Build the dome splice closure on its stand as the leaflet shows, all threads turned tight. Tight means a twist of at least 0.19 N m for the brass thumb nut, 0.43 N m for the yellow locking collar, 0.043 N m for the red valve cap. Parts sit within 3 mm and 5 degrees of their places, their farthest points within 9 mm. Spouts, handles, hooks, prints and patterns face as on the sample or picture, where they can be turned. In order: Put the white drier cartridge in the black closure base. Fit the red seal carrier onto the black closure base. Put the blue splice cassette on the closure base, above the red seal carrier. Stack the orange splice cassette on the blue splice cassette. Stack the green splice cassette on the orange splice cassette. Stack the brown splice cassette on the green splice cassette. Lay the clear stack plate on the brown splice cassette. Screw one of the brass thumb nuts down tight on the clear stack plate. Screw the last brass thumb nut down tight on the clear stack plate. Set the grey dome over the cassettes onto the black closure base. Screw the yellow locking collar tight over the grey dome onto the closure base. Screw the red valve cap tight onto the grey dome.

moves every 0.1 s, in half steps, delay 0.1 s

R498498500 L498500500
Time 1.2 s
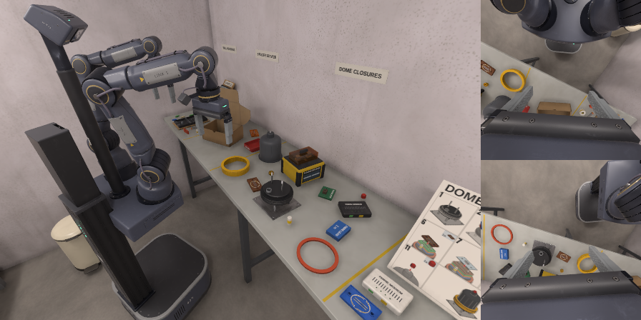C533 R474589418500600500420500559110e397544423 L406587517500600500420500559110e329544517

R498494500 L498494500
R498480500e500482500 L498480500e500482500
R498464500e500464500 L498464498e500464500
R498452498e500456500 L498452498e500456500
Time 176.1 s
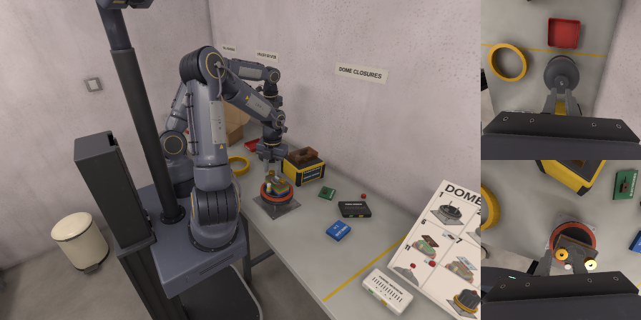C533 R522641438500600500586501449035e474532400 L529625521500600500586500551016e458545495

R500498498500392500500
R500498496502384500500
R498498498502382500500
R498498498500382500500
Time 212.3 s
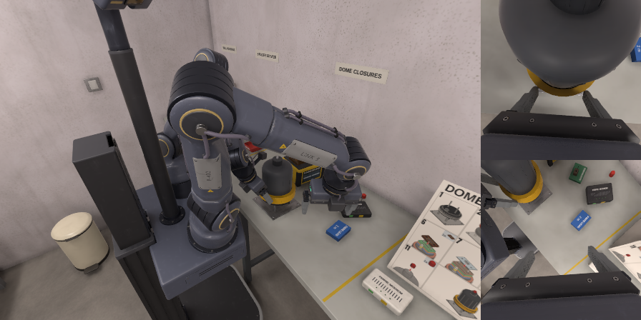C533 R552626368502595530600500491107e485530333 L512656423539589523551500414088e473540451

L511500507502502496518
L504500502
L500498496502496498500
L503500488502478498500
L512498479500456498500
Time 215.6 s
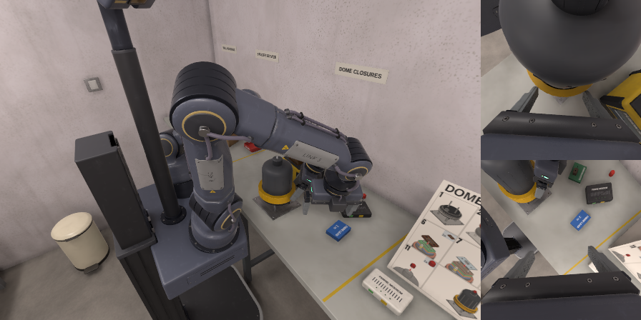C533 R552626368502595530600501491107e484530332 L542656425458590516535500594089e500571445

L459500476503578506500
L456500480504580504500
L455500488504578504500
L453498495504576504500
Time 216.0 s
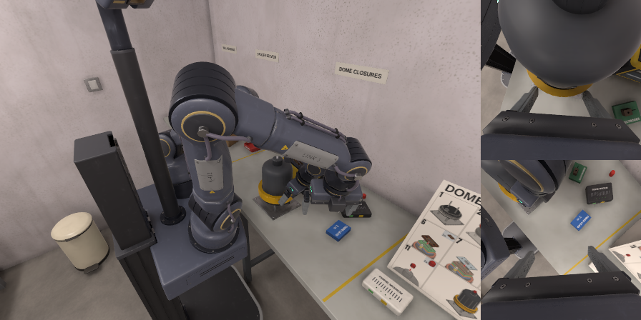C533 R552626368502595530600500491107e484530332 L536657418475590537582499558089e496565438

L454498501506576503500
L454498506506578501500
L455498514506578501500
L460498520504578502500
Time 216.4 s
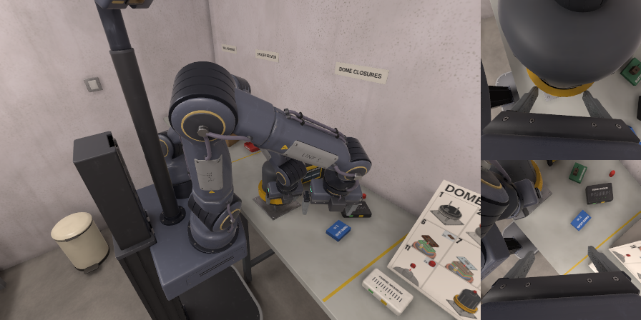C533 R552626368502595530600500491107e485530333 L527657415499589545600499503089e488555436

L462500526506578499500
L467500531506578499500e467464533
L473500535504578500500e468466543
L479500536504574500500e468470545
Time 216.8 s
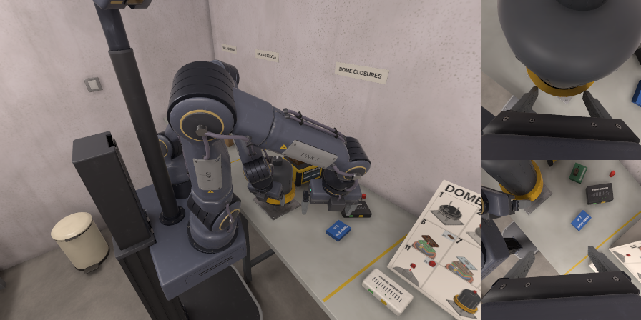C533 R551626368502595530600500491107e485530333 L517657417525589538585499447089e480546442

L487500533504562498500e474478539
L497500526504544498500
L504498518504524498500
hold
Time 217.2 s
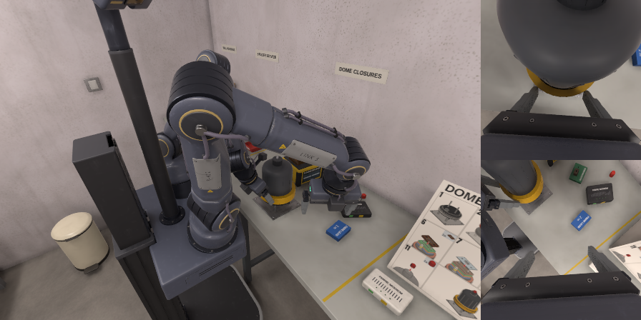C533 R551626368502595530600500491107e485530333 L512657422539589523553499415089e474541451

hold
hold
L504498502504500498517
L498498496504498498500
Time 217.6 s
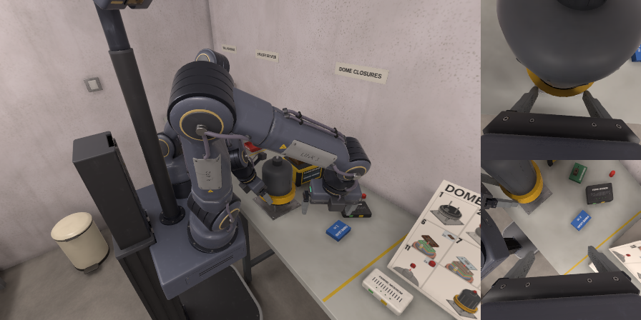C533 R552626368502595530600500491107e485530333 L512657423540589522551499414089e474540451

L503498488504482498500
L512498479502460500500
L527498471500432500500
L539500468500412500500
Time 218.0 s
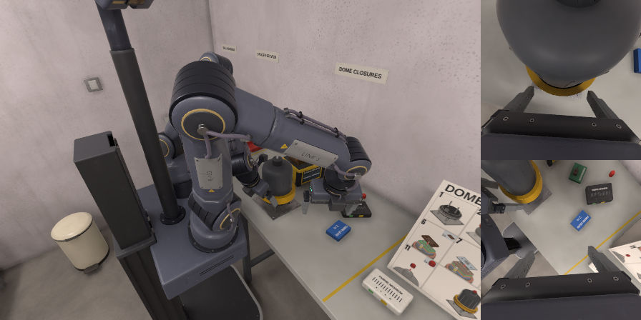C533 R552626368502595530600500491107e485530333 L514657419534589532569500428106e476542447

L544500474502406500500
L548498481500404500500
L552498495500404500500
L553500503500404498500
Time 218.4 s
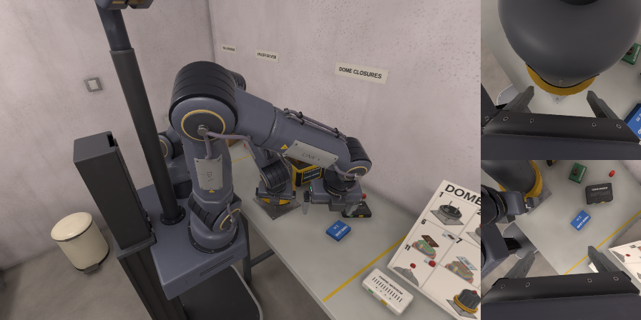C533 R552626368502595530600500491107e485530333 L525657414504588547600500491106e486553436

L552500513500404498500
L550498521500404498500
L543498532500406500500
L538498538500406500500
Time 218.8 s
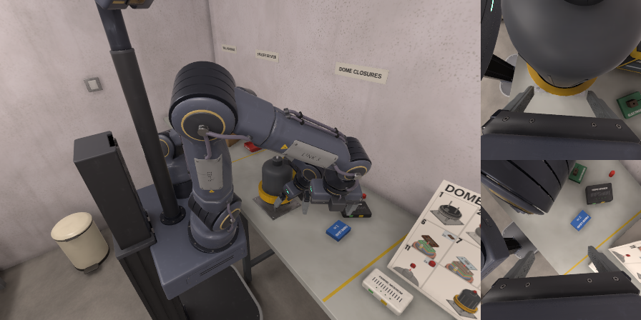C533 R552626368502595530600500491107e485530333 L536657417471588537580500561106e495566435

L531500547500404498500
L521500552500404498500e519526570
L509498555500402498500
L501498554500404500500
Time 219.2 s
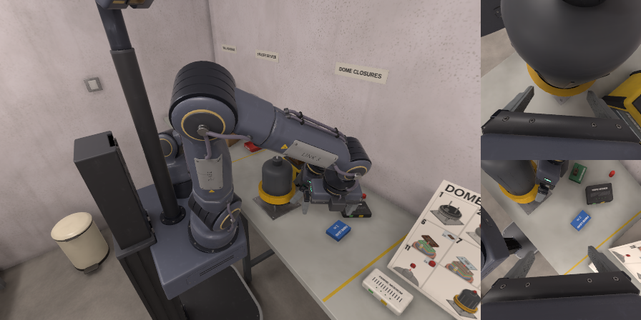C533 R552626368502595530600500491107e485530333 L542657428454588509518500598106e501574446

L496498543500426500500
L493498531500446500480
L489498515500470500500
L488500503
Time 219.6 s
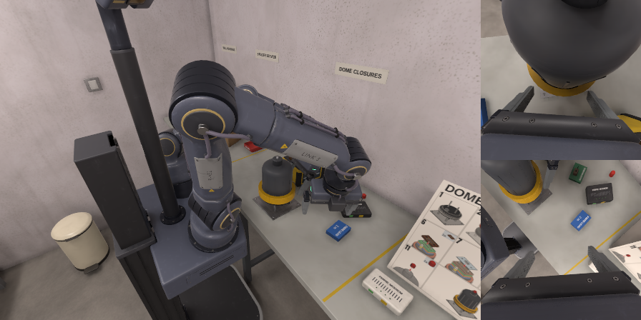C533 R552626368502595530600500491107e485530333 L542657436455588485468500595106e499571460

L488500497
L489498491498504498500
L486498483498518500500
L487498473498538502500
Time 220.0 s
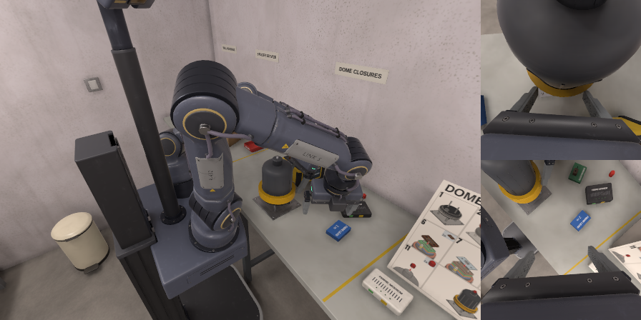C533 R552626368502595530600501491107e485530333 L542657436457589485468500595089e498570461

L486498463498560504496
L484498457500574504500
L478498456500580504500
L472500459501582506500
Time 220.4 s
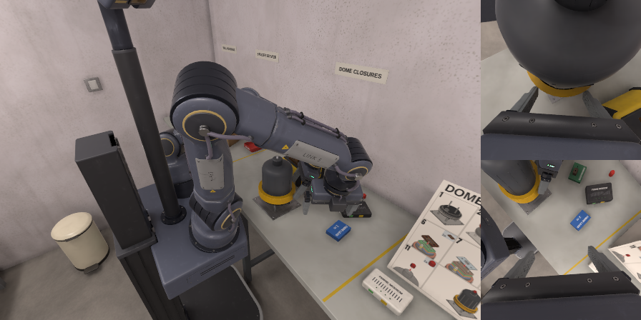C533 R552626368502595530600501491107e484530332 L542657429456590506514500599089e500572452

L466500463503582506500
L461500470505578506500
L457500476504578504500
L454500482504578504500
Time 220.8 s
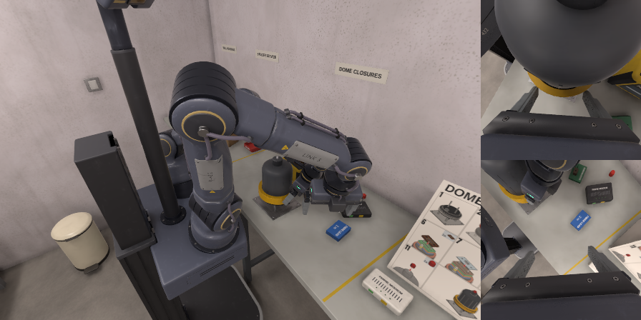C533 R552626368502595530600501491107e484530332 L537657419470590533574500567089e497567439

L453500491504578504500
L451498497506580503500
L452498507506578501500
L455498514506578501500e469458509
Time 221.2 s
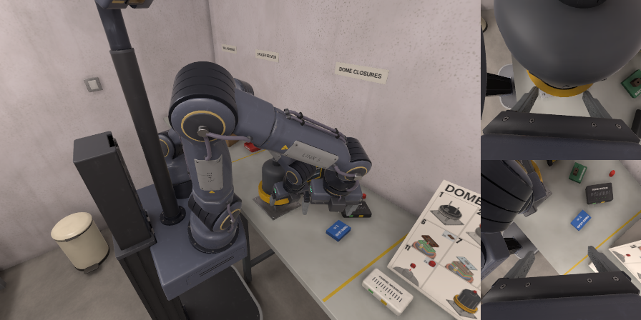C533 R552626368502595530600500491107e484530333 L529657415492590544598500520088e492560436

L458500522506578501500e470460517
L463500528506578499500e468460521
L471500533506572499500
L477500534506564497500
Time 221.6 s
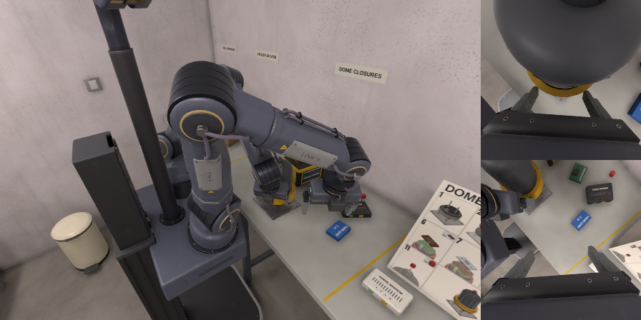C533 R552626368502595530600500491107e485530333 L520657416517590541593499463088e484550440

L485500534506556497500
L493500533506550497500
L497500532506546497500
L501500532506542497500
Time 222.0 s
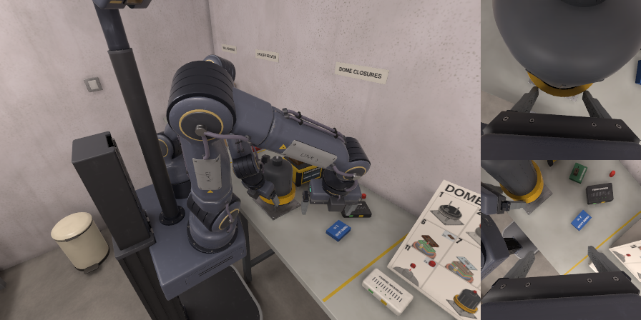C533 R551626368502595530600500491107e485530333 L515658419532590531572499431088e479544445

L505500530506536495500
L509500525506530495500
L512498523506522497500
L516498521504516496500
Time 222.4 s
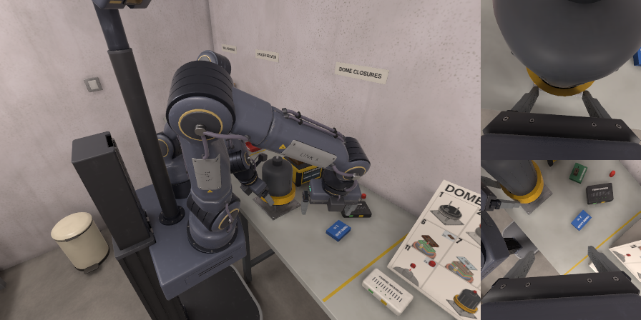C533 R551625368502595530600500491107e485530333 L512658422538589524556499417087e475541450

hold
L520498516506508495500
hold
hold
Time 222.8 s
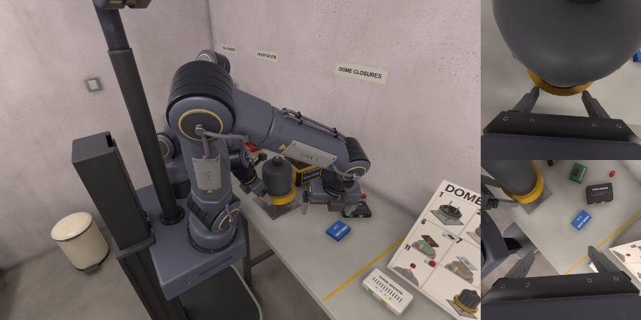C533 R551625367502595530600500491107e485530333 L512658422538590523553499415085e475541451

hold
L502500504500500500500
hold
L502500504
hold
